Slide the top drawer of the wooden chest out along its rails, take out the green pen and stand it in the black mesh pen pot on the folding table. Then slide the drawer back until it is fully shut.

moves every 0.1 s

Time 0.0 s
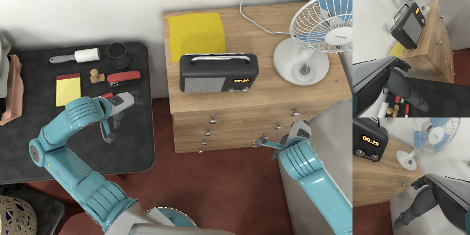C571 R586690296500600500564500577096t515488623i521606624m504606625e608663217 L463706324500600500436500423096t515512623i521394624m504394625e399710293

hold
R503504502502501501500t500503501i500498501m500499500
R508510505504504502500t500507502i500495501m500497500
R515518508507507504500t500504501i500496501m500495500
R520524511511509505500t500512503i500493502m500494501
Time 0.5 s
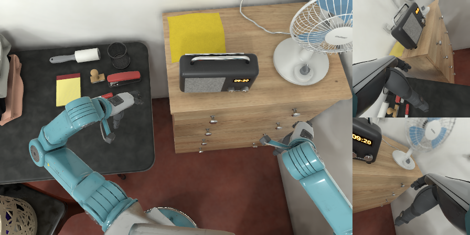C571 R590695299496600508569497572094t515493625i521601625m504603625e610666216 L463706324500600500436500423096t515512623i521394624m504394625e399710293

R523528513513511506500t500501500i500497500m500498500
R524530513513511507500t500501500i500498500
R524530513513511507500t500509501i500494501m500497500
R523530514513512506500t500499499i500500499m500498500
R523530514513512506500t500501499i500498499m500495500e505523493
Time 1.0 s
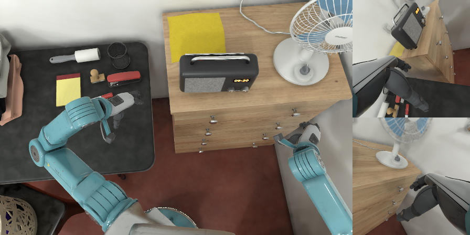C571 R602711307488594532583492555082t515500626i521595626m504599626e615681212 L463706324500600500436500423096t515512623i521394624m504394625e399710293

R523530514513511506500t500498499i500499499m500495500
R524530513514511506500t500502500i500496500
R523530513514512507500t500504500i500495500m500495500
R523530514513512507500t500508500i500495500m500495500
R523530514513511506500t500503500i500496500m500495500
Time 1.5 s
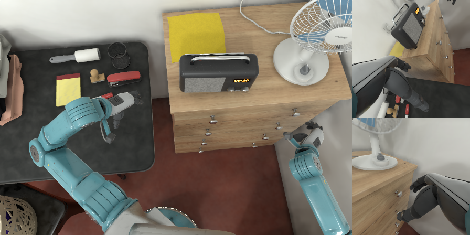C571 R614726316486582556594493534071t515504625i521590625m504591626e616694209 L463706324500600500436500423096t515512623i521394624m504394625e399710293

R522531514513511506500t500506500i500495500m500495500e495525501
R522531514513512506500t500503500i500495500m500495500e493524503
R521530514513512506500t500508500i500495500m500495500e491524505
R521529513513511506500t500502500i500495500m500495500
R517524511510509505500t500502500i500495500m500495500
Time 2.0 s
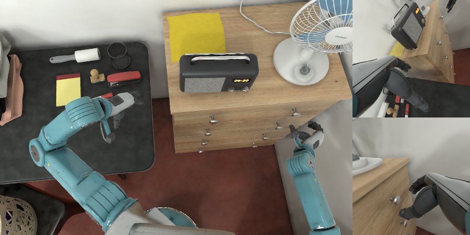C571 R625741324491566575599499514058t515510625i521582625m504584626e612707211 L463706324500600500436500423096t515512623i521394624m504394625e399710293

R512517508507506503500t500502500i500496500m500495500
R506508505505504501500
R503504501
Rt500503500
Ri500497500m500498500
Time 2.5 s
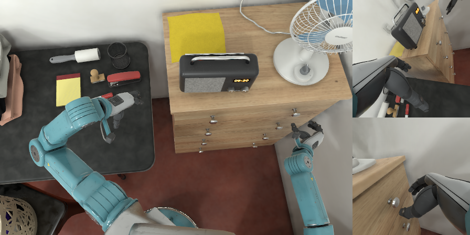C571 R628744325493561579600500509052t515513625i521579625m504580626e609712213 L463706324500600500436500423096t515512623i521394624m504394625e399710293

Rt500509499i500493499m500496499
R500500501t500502500i500499500m500499500
R499502506t500503500i500499500m500499500
R498504513t500499500i500502500
R498506518i500501500
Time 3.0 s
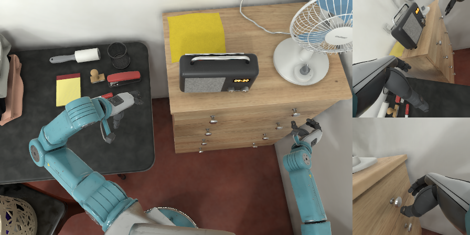C571 R627746329493561579600500509045t515517625i521576625m504577625e607712216 L463706324500600500436500423096t515512623i521394624m504394625e399710293

R498507521t500501500i500499500
R498508522i500499500m500498500
R497507521500500500500i500501500m500499500
R498505516t500505499i500498500m500498500
R499503510t500501500i500499500m500499500
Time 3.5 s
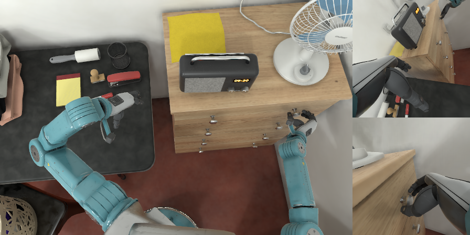C571 R626749339493561579600500509041t515520624i521576625m504576625e597711227 L463706324500600500436500423096t515512623i521394624m504394625e399710293

R499502505
Rt500498500
hold
Rt500503500i500497500m500497500
Rt500509500i500492500m500491500
Rt500512500i500489500m500488500
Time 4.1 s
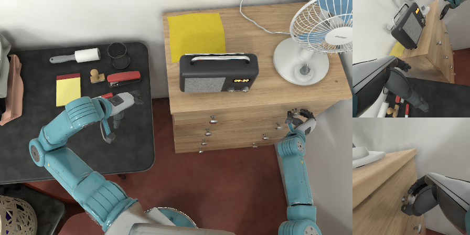C571 R626749340493561579600500509032t515523625i521570625m504570626e596711228 L463706324500600500436500423096t515512623i521394624m504394625e399710293

Rt500511500i500488500m500488500
Rt500503499i500499499m500500499
Rt501515495i500495497m500497497
Rt502528489i499489495m500493495
Rt503532487i499484494m500489495
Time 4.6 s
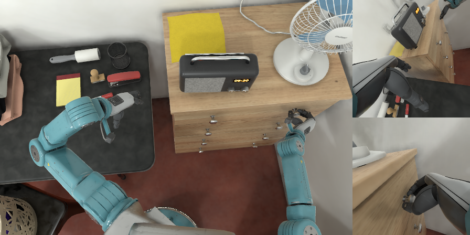C571 R625750340493561579600500509020t517530623i521561623m504569625e596711229 L463706324500600500436500423096t515512623i521394624m504394625e399710293

R503500496t502532486i499484494m501487495
R504500487t501529487i499487495m501486495
R505500475t501531487i499485495m501483494e523503475
R507500460t500531487m501482494
R508500448
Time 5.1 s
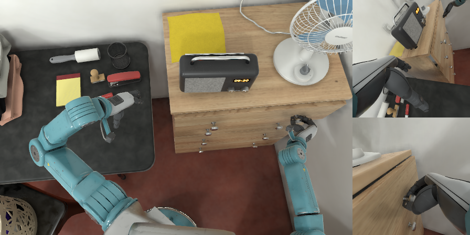C571 R626749331493561579600499509018t518531623i521559624m504569625e602712221 L463706324500600500436500423096t515512623i521394624m504394625e399709293

R508500442
R508500440e530504442
R508500440e525500443
R508500439e521498442
R507500439e516496442
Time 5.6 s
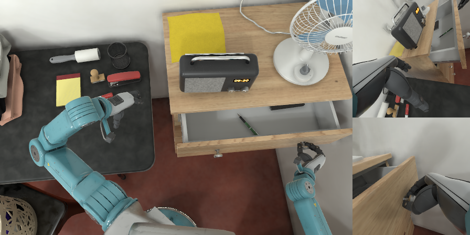C571 R629749303493561579600499509018t518531623i520559623m504568625e616715194 L463706324500600500436500423096t515512623i521394624m504394625e399710293

R507500439t499532486e512493442
R507500440e508490442
R507500440e505487442
R507500439
R507500440
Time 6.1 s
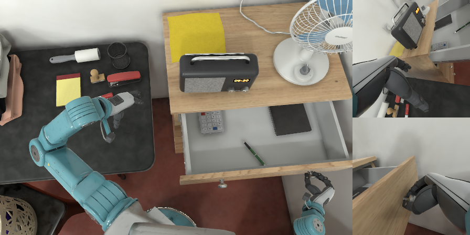C571 R631749274493561579600500509018t518531623i520559623m504568625e620710166 L463706324500600500436500423096t515512623i521394624m504394625e399710293

R507500444
R506500451t498532486i500486494
R505500463
R504500474
Rt497532486i499489496m501482493
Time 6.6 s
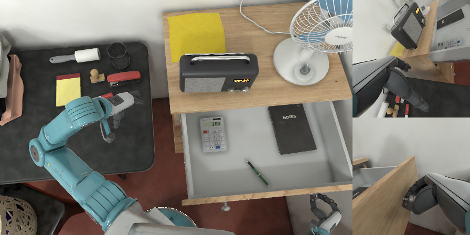C571 R633749257493561579600500509017t518531623i522557623m504568625e618703147 L463706324500600500436500423096t515512623i521394624m504394625e399710293

R503500492
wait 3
Li499500500m500508500
Li497500500m500530494
Li495500500m501553474
Li495500500m502552453
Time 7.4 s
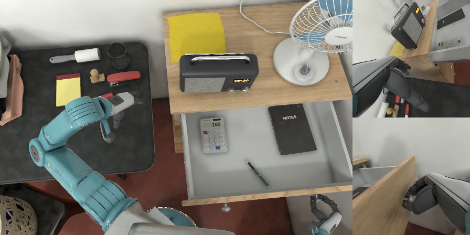C571 R633749256493561579600500509017t518531623i522558623m505568625e618702147 L463706324500600500436500423087t515512623i518394624m505425618e399710293

Lm502532456
Lm501511474
Lm501502491
hold
Lt500499500i500501500m500500499
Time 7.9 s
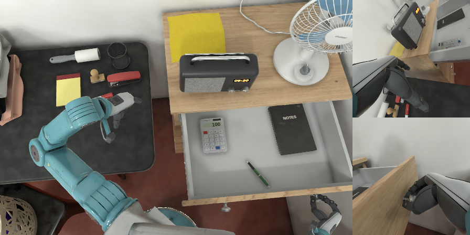C571 R633749256493561579600500509017t518531623i522558623m505568625e618702147 L463706324500600500436500423072t515512623i515395624m506457575e399710293

Rt496532486m500481492 L505500498498503497500
L511501497496508494500t500497501i500502501
L516502496494511492500
L519502495492513490500t500497501i500503501
L520502495492514489500
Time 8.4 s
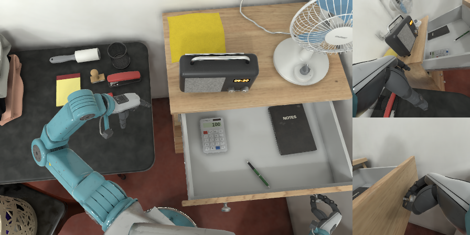C571 R633749256493561579600500509017t517531623i522557623m504568625e618702147 L471707322512599489424502435066t515509624i515398625m506457574e400711293

L520502495492514489500t500497501i500503501
L521502495492514489500t500496501i500504501
Rt496532486i499491496 L521502496492514489500t500499500i500502500
L520503496492514489500t500498500i500502500
L520503495492513489500t500488502i500512502m500500498
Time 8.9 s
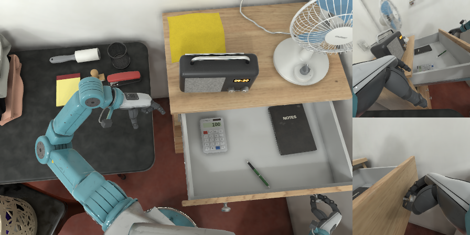C571 R633749256493561579600500509017t517531623i522557623m504568625e618702147 L482708320526592470411511456061t515505625i515402626m506457574e402713295

L521503495492513489500t500498500i500502500m500499500
L521503496492514489500t500495501i500506501m500500499
L521503496492514489500t500506498i500494498m500500501
L521503495492513489500t500500499i500500499
L524503494492513489500i500500499
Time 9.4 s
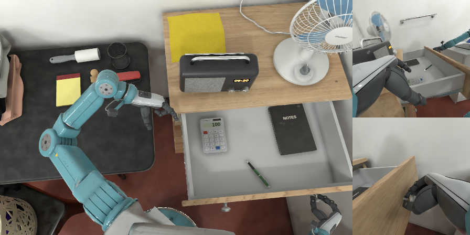C571 R633749256493561579600500509017t517531623i522557623m504568625e618702147 L494709317533580450406524476056t515502625i515406626m506456574e405713299

Rt495532486m501480491 L528504492492514490500t500496500i500504500
L536505489492513491500t500496500i500505498
L543505485492510492500t500496499i500506494
L549504480494505497500t500494495i500505493
L551504476497500502500t500491488i500505491
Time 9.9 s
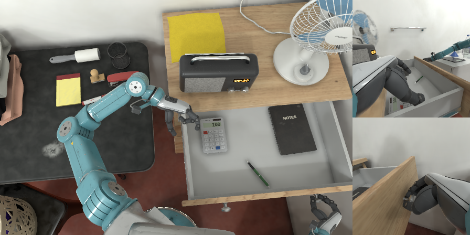C571 R633749256493561579600500509017t516531623i522557623m503568625e618702147 L515711309531569434406532490043t516494622i516415619m506456574e418715308

L551504473500495507500t500489483i500509487
Ri499492497 L551505472502491510500t500490486i500505491
L550508473505489511500t501490492i501507493
L549514475508489512500t500497497i501503498
L548521478511489511500t501495499i501504499
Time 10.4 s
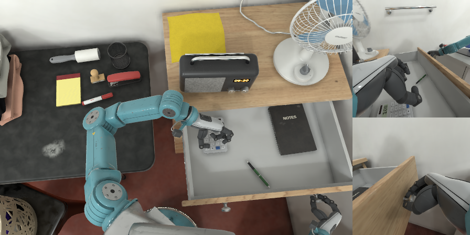C571 R633749256493561579600500509017t516531623i522557623m503568625e618702147 L541718297525579444404514477025t516481606i516425608m506456574e438716317

L547527481513491511500t500497500i500505500
L544532484514493510500i500505500
L541536487516494509500i500505500
Rt494532485i499493497m502480490 L539539488517494509500t500499500i500504500
L539540489517494509500t500499500i500503500
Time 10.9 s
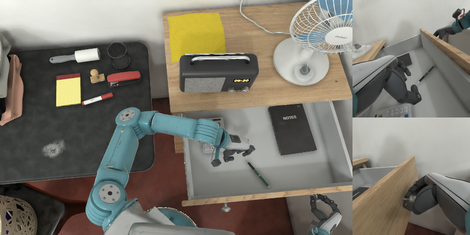C571 R633749256493561579600500509017t516531623i522557623m504568625e618702147 L562737291513594469405503469018t517477607i517431608m506456574e465720318

L536537490515495508500t500497500
L532532491514496507500t501496500i500502500
L524525493511497505500t500498499i500503499
L516516495507498503500t501500500i500501500
L509508497504498501500t500500499i500502500
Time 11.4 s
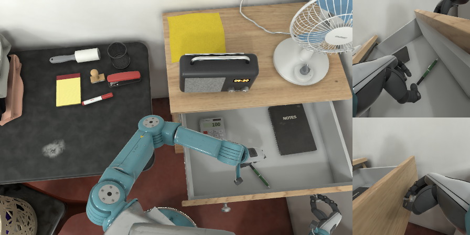C571 R633749256493561579600500509017t516531623i522557623m505568625e618702147 L574751289504599488406499465014t517474606i517434607m506456574e483722312

Lt501495499i501505498m500500498
Lt500498500i500499500m499500500
Lm500500501
Lm500500501
hold
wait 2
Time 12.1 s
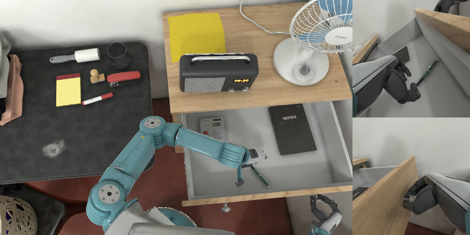C571 R633749256493561579600500509017t516531623i522557623m505568625e618702147 L575751289504599489407500464013t517472606i517433608m506456574e484722311

Le499490506
Le499482511
hold
Ri499494498 Le500493504
hold
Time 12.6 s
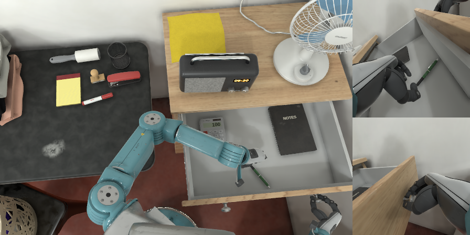C571 R633749256493561579600500509017t516531623i522557623m505568625e618702147 L575751289504599489407500464013t517472606i517433608m506456574e484717314

hold
L503508500i500501500
L506517501
L508524501
L509526501500499500500
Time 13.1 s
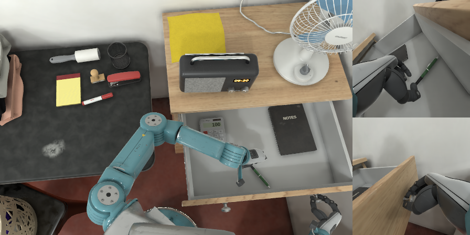C571 R633749256493561579600500509017t516531623i522557623m505569625e618702147 L577757289504599489407500464012t517472606i517434608m506457574e484719313

L506523501
L503519499
L501514499
L500511499
L500506500
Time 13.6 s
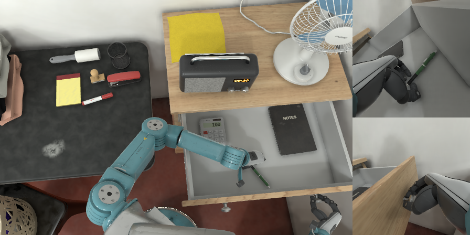C571 R633749256493561579600500509017t516531623i522557623m505569625e618702147 L579766289505599489407500464012t517472606i518434607m506457574e485723310

hold
Lt500496501i500504501
hold
Li500504501
Lt500497500i500505500
hold
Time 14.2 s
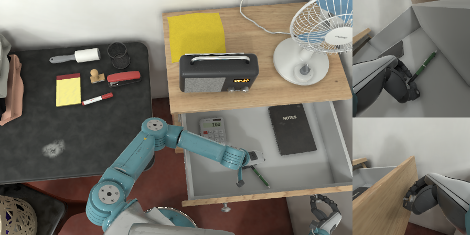C571 R633749256493561579600500509017t516531623i522557623m505569625e618702147 L579766289505599489407500464007t517469606i518438607m506457574e485723310

Lt500497500i500505500
Li500504501
Lt500497501i500504501
Lt500497501i500504501
Lt500497501i500504501
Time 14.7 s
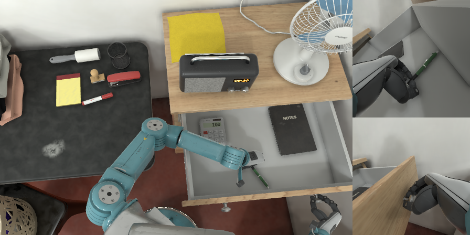C571 R633749256493561579600500509017t516531623i522557623m505569625e618702147 L579766289505599489407501464002t517466606i519443607m506457574e485724310

Lt500501500i500501500
Lt501499499i501502499m500500498
Lt501498499m500500497
Lm500500497
Ri499494498m500478489 Li500502500m500500497
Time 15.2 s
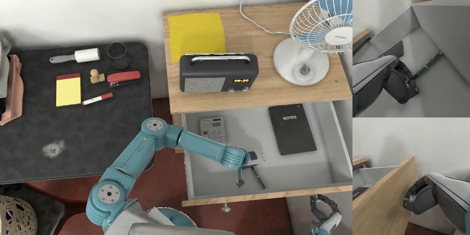C571 R633749256493561579600500509017t516531623i522557623m505569625e618702147 L579766290505599489407501464000t518465605i519444607m506457571e485724310

L499505499t500498500i500503500m500500497
hold
L499504500m500500497
L499498502
L498492505t500497499m500500497
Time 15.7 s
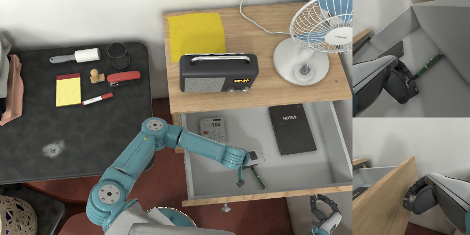C571 R633749256493561579600500509017t516531623i522557623m505568625e618702147 L579766290504599489407500464000t518465606i519445607m506456567e485723310

L498485508i500503499
L496481508t500496499m500499498
L488480510501500501500t501496499e491487511
L479479512502499501500e483486514
L469477515503499502500i501504498
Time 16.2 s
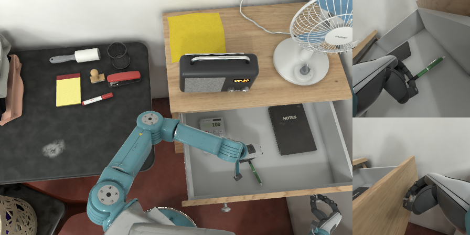C571 R633749256493561579600500509017t516531623i522557623m505568625e618702147 L573756295504599490407500463000t517464606i519445608m506456565e480718315

L461475517503499502500
L457474519503499503500
L457474519503499503500
L457474519504499503500
L457474519504499503500
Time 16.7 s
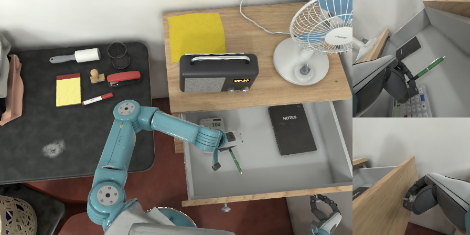C571 R633749256493561579600500509017t516531623i522557623m505568624e618702147 L551743305500600496408499461000t517464606i519445608m506455565e462710322

L456474519503499503500e461477508
L457474519503499503500e460476505
L457473519503499504500
L457473519504499504500
L456474519504499503500
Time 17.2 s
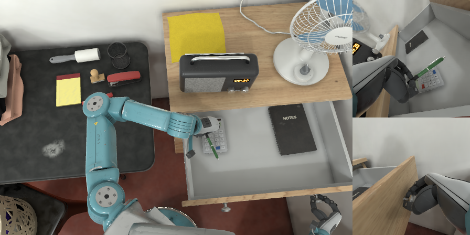C571 R633749256493561579600500509017t516531623i522557623m505568624e618702147 L528729315495600503409497459000t517464606i519445608m506455565e440699324

L456474519503499503500
L457473519503498503500
L457473519503498503500
L457474519504499503500
L457474519504499503500
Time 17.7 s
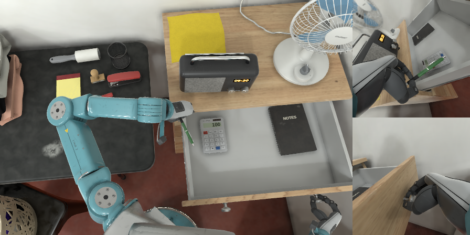C571 R633749256493561579600500509017t516531623i522557623m505568624e618702147 L505716325491599509410496457000t517464606i519445608m506455565e418689316

L457474520504499503500
L458475521504499503500
L458477523505498504500
L459479526506498504500
L460483530507498504500
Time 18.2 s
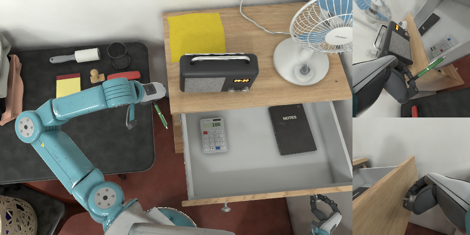C571 R633749256493561579600500509017t516531623i522557623m505568624e618702147 L482703337485597517411495454000t517464606i519445608m506455565e402681303

L462486533508498505500
L464490536509497506500
L466493538511497506500e493499491
L469497541512497507500
L472499543512498507500
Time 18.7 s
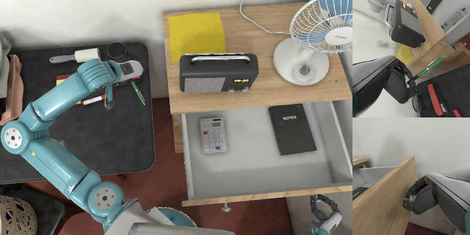C571 R633749256493561579600500509017t516531623i522557623m505568624e618703147 L462698357475591533414494449000t517464606i519445608m506455565e397679297

L474503544513498507500
L476505545514497507500
L477507546514497508500
L478508547514497508500
L478508547514497507500
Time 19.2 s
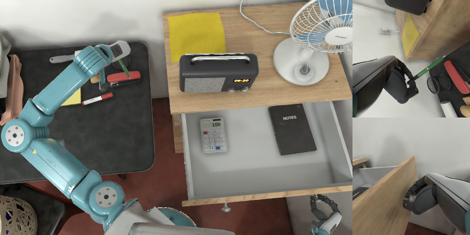C571 R633749256493561579600500509017t516531623i522557623m505568624e618702147 L448701382461577550417495444000t517464606i519445608m506455565e397679297

L479507546514498507500
L479508546514498507500
L479508546514498507500
L481507542513498507500
L484506536512498506500
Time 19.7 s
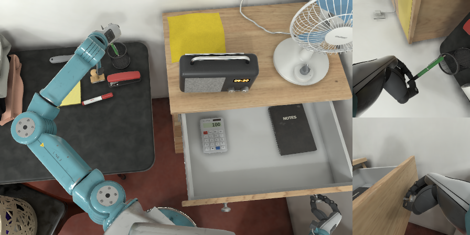C571 R633749256493561579600500509017t516531623i522557623m505568624e618702147 L435704407450558564420498440000t517464606i519445608m506455565e401682303

L489504526509498504500
L494503517505499502500
L498501508503500501500
hold
hold
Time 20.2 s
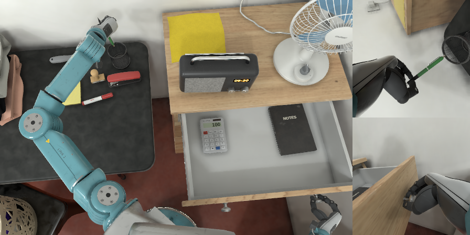C571 R633749256493561579600500509017t516531623i522557623m505568624e618702147 L431705415446550568421500438000t517464606i519445608m506455565e404685305

hold
hold
hold
L501499498
hold
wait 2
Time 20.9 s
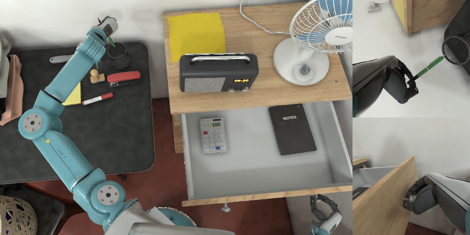C571 R633749256493561579600500509017t516531623i522557623m505568624e618702147 L432705415446550568421500438000t517464606i519445608m506455565e404684305

L501506499
L502514499
L503523499
L503530498
L504535498
